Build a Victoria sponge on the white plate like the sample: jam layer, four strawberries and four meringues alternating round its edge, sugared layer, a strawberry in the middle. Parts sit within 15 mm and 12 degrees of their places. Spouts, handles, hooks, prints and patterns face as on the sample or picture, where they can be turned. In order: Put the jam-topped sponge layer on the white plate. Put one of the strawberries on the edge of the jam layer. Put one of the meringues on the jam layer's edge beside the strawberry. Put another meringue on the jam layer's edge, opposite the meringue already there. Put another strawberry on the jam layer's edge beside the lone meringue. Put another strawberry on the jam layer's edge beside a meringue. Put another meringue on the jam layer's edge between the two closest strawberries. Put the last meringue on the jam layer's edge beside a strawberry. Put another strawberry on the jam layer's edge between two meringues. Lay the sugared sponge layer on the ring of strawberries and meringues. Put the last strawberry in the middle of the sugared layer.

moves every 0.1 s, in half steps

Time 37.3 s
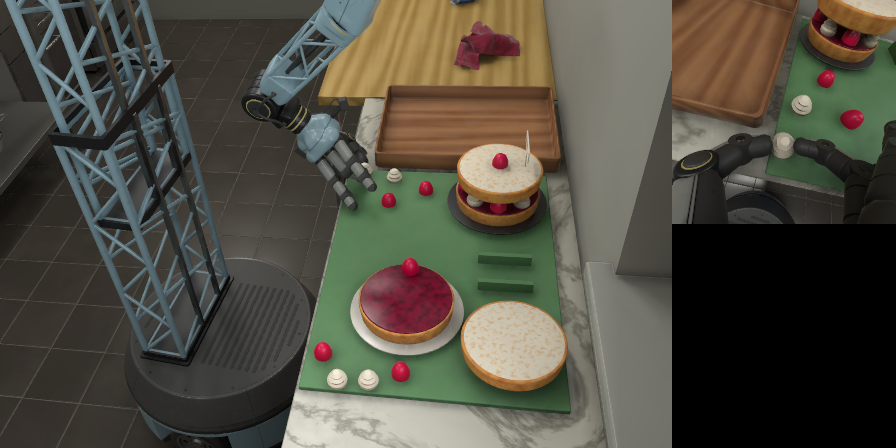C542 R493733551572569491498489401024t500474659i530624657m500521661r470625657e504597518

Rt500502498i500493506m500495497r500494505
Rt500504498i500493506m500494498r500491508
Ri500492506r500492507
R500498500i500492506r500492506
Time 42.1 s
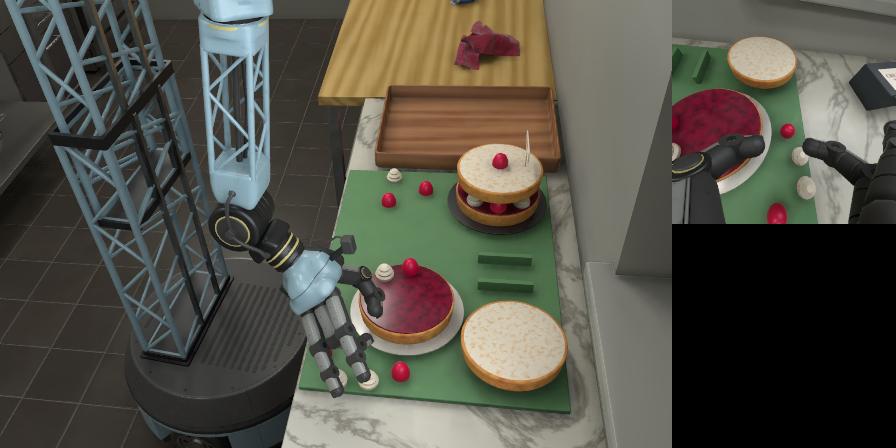C542 R491715418568569475476489404045t500465658i530624657m500533660r470624657e453555459

R488554446500484500500e473570480
R496552472500490500500r500501500e486562489
R499538492e492544494
R500518497e498518499
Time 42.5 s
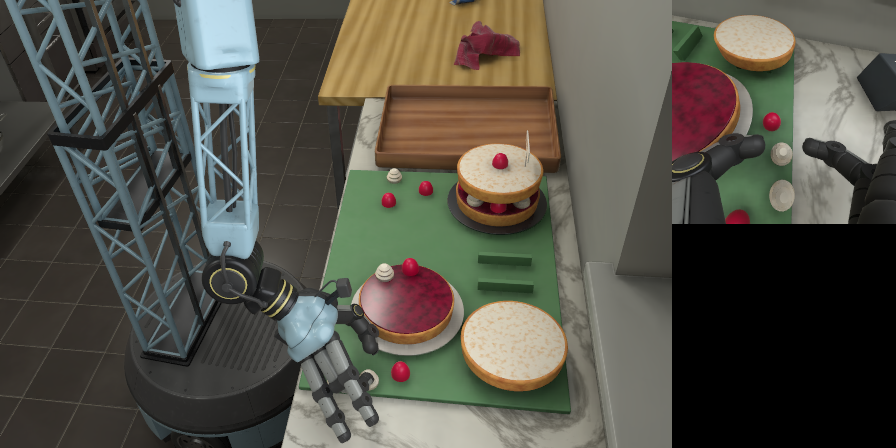C542 R489725410570569482485489402045t500465658i530624657m500533660r470625657e448568456

hold
hold
hold
hold
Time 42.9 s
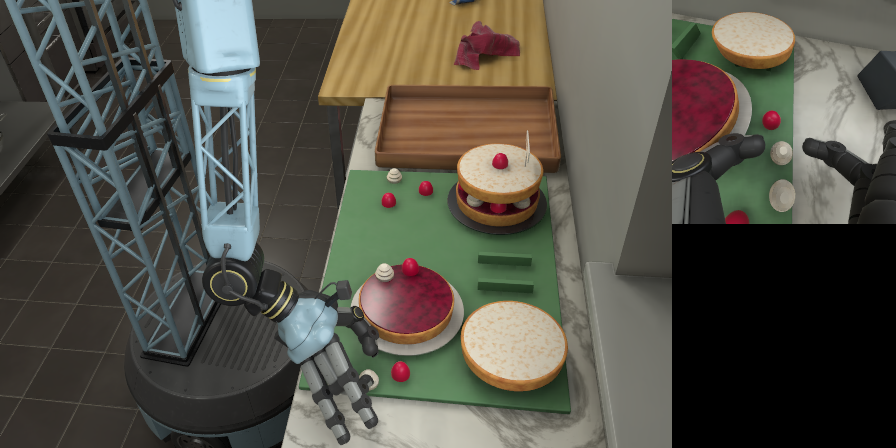C542 R489726410570569481485489402045t500465658i530624657m500533660r470625657e448568456

R494512501498500499500t500503500m500498500
R492524501t500507500m500495500
R492532501m500495500
R497528500m500495500
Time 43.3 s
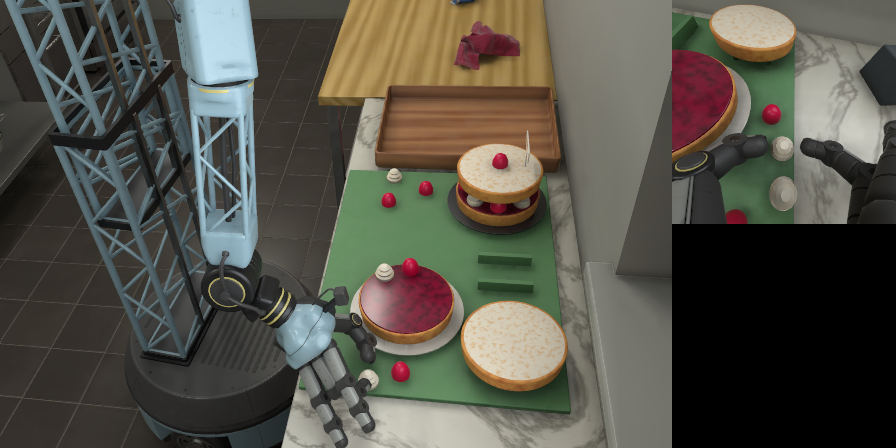C542 R488731410570569481485489402036t500470658i530624657m500529660r470625657e447573456

R499520502t500503500m500495500
R500512500t500503500m500495500
Rm500495500
Rt500503500m500495500
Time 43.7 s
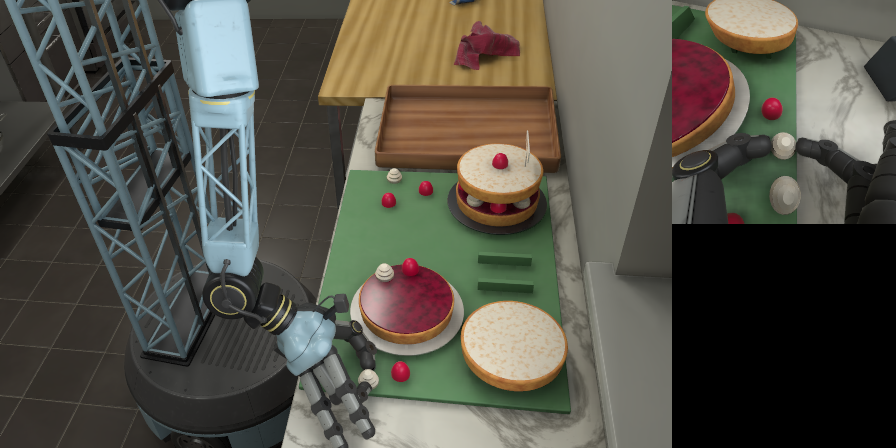C542 R488734410570569481485489402028t500473658i530624657m500524660r470625657e447576456

Rt500503500m500495500
Rt500500499m500498499
Rt500501498i500496503m500496497r500496504
Rt500502498i500493506r500493506
